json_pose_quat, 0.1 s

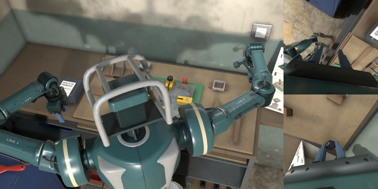R 436 -654 70, 1 -10 -99, 99 10 0, 29. L 366 265 221, 0 0 -100, 96 -27 0, 48. Base. Camera -535 24 1280, 65 -8 -76, -22 -97 -9
{"right": {"position": [0.436, -0.654, 0.070], "rotation": [0.037, 0.668, 0.742, -0.037], "gripper": 0.029}, "left": {"position": [0.366, 0.265, 0.221], "rotation": [0.000, 0.798, 0.603, -0.002], "gripper": 0.048}, "base": [0.000, 0.000, 0.000]}

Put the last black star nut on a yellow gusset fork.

{"right": {"position": [0.430, -0.606, 0.088], "rotation": [0.035, 0.581, 0.812, -0.028], "gripper": 0.000}, "left": {"position": [0.365, 0.265, 0.221]}}
